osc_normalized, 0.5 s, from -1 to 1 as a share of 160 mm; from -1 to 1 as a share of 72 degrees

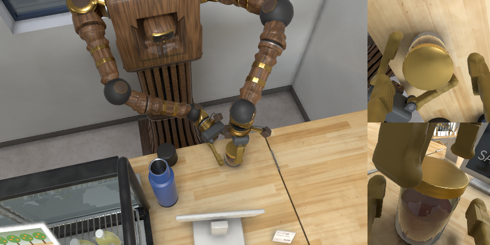R 557 171 961, 88 46 -12, 46 -89 -1, 100. L 564 175 1019, 0 -1 -100, 99 -12 0, 92. Camera 1010 -47 1929, -54 6 -84, 20 98 -5

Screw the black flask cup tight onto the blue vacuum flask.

[-0.361, -0.303, 0.202, -0.178, -0.088, 0.248, -1.00, 0.056, -0.199, 0.342, -0.056, 0.011, 0.597, -0.88]
